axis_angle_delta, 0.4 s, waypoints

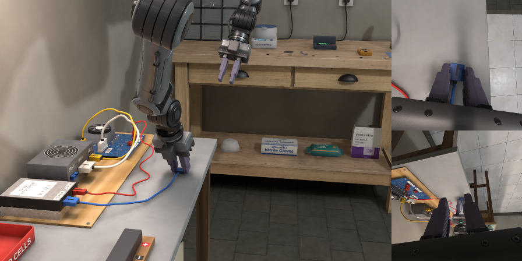R 144 -240 185, 16 56 -81, -99 5 -16, 27. L 198 103 16, -5 -47 -88, -99 12 0, 25. Base. Camera -165 1339 562, 24 -92 -33, -97 -25 0

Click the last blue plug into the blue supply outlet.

right position: 0.0 0.0 0.0
left position: 1.1 1.1 4.0; rotation: 0.00 -0.01 1.00 7.0; gripper: 0.0
base: 0.0 0.0 0.0
